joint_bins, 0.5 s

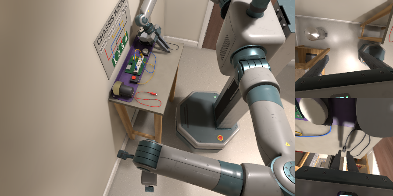R joints 94 45 -123 107 -55 74 -117, 396 -228 883, -62 18 -76, -27 -96 0, 21. L joints -10 107 10 102 107 -86 14, 461 595 1096, 0 0 -100, 0 -100 0, 128. Torso joints 727. Base. Camera 432 701 1874, 7 -48 -88, -100 -5 -5

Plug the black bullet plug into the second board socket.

123 126 128 123 128 129 124 43 128 128 128 128 128 128 128 255 128 128 128 128
